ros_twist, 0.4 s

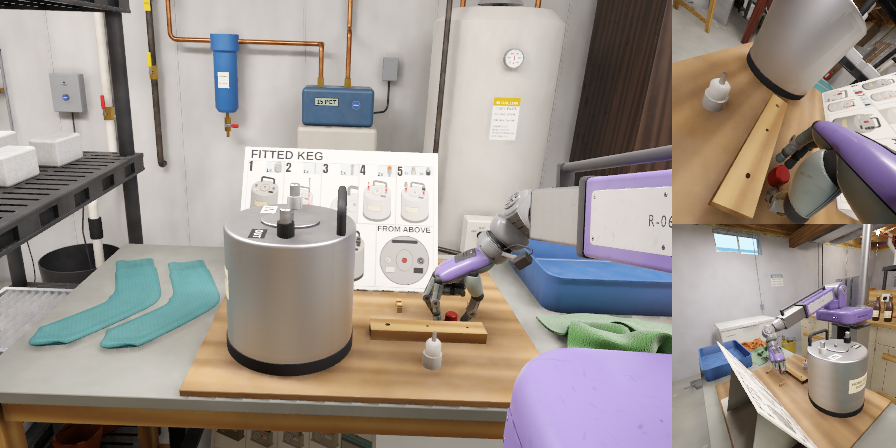R 644 170 30, 0 -1 -100, 9 100 -1, 33, tips 15 24 122, 24 72 123, 6 72 123, -8 31 78, -18 32 70. Base. Camera -218 324 490, 94 7 -32, 8 -100 3

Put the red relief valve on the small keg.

twist: {linear: {x: 0.000, y: 0.000, z: 0.000}, angular: {x: 0.00, y: 0.00, z: 0.00}}
gripper: {position: 0.020}
thumb: {thumb_x: 0.000, thumb_y: 0.018, thumb_z: 0.000}
index: {index_x: 0.000, index_y: -0.019, index_z: 0.000}
middle: {middle_x: 0.000, middle_y: -0.015, middle_z: 0.000}
ring: {ring_x: 0.000, ring_y: 0.000, ring_z: 0.000}
little: {little_x: 0.000, little_y: 0.000, little_z: 0.000}
cmd_vel: {linear: {x: 0.000, y: 0.000}, angular: {z: 0.000}}
